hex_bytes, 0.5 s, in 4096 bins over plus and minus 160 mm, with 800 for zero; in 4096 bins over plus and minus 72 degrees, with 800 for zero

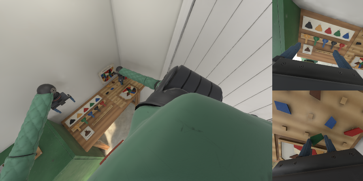R -177 877 791, 0 100 1, 11 -1 99, 43. L -560 668 344, 0 100 0, 57 0 83, 110. Base. Camera 930, 0 80 60, 100 0 0

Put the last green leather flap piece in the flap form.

6DD29287780880244C9F58017FF800800800800000800800800
